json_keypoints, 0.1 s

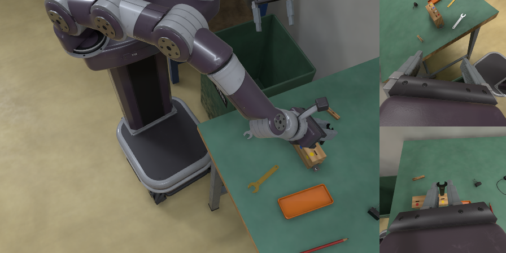R 588 225 194, 24 79 -57, 97 -17 17, 24. L 204 368 168, 72 -28 -63, -62 -66 -41, 94. Camera 786 -290 1005, -43 24 -87, 53 85 -3
{"right": {"points": [559.9, 129.9, 261.7, 566.9, 228.4, 190.0, 609.5, 221.0, 197.5]}, "left": {"points": [117.5, 402.1, 243.8, 168.5, 330.3, 144.3, 239.5, 406.0, 191.4]}}

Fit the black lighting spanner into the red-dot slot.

{"right": {"points": [528.5, 138.0, 295.7, 546.4, 234.5, 225.9, 565.9, 231.2, 229.3]}, "left": {"points": [117.0, 402.0, 243.9, 168.1, 330.3, 144.4, 239.1, 406.0, 191.7]}}
